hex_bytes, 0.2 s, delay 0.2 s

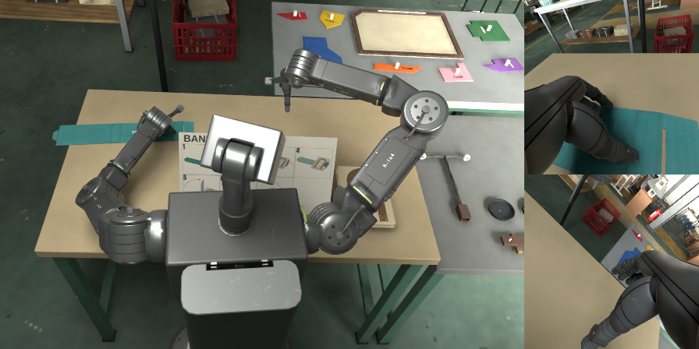R 117 862 954, 0 100 0, -9 0 100, 81, tips 13 -10 103, 18 89 104, 3 90 105, -11 90 102, -24 88 86. L -253 1144 1090, 31 90 29, 69 0 -73, 41, tips 15 -2 106, 13 -76 107, 5 -37 54, -8 -34 49, -18 -34 44. Base. Camera 1157, 5 79 62, 100 -6 0

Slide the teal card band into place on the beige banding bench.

80080080080080080000080080080080080080080080080080080080080080080074E8F77B375D7F992E68B7FC81D80380080080080080D80C8007FD80C80B80E80D800800800
